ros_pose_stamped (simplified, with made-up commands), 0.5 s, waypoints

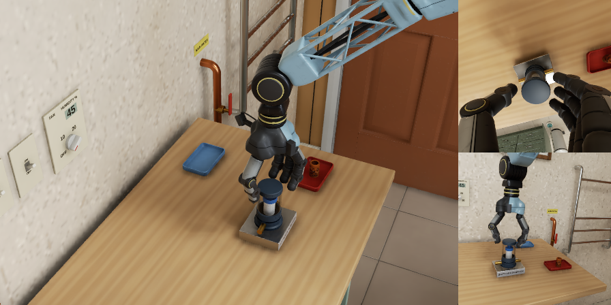R 759 14 142, 0 0 -100, -71 -71 0, 73, tips 0 -47 176, 30 43 178, 0 50 178, -30 43 178. Camera 797 1126 1083, 4 -79 -61, -100 -5 0
pose: {position: {x: 0.7590, y: 0.0139, z: 0.1419}, orientation: {x: -0.923, y: 0.384, z: 0.000, w: 0.002}}
gripper: {position: 0.0729}
thumb: {thumb_x: 0.0000, thumb_y: -0.0465, thumb_z: 0.1761}
index: {index_x: 0.0303, index_y: 0.0434, index_z: 0.1783}
middle: {middle_x: 0.0000, middle_y: 0.0497, middle_z: 0.1781}
ring: {ring_x: -0.0303, ring_y: 0.0434, ring_z: 0.1780}

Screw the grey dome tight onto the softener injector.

pose: {position: {x: 0.7549, y: 0.0158, z: 0.1419}, orientation: {x: -0.996, y: -0.091, z: -0.002, w: 0.001}}
gripper: {position: 0.0696}
thumb: {thumb_x: 0.0000, thumb_y: -0.0474, thumb_z: 0.1762}
index: {index_x: 0.0303, index_y: 0.0446, index_z: 0.1782}
middle: {middle_x: 0.0000, middle_y: 0.0460, middle_z: 0.1781}
ring: {ring_x: -0.0303, ring_y: 0.0446, ring_z: 0.1780}
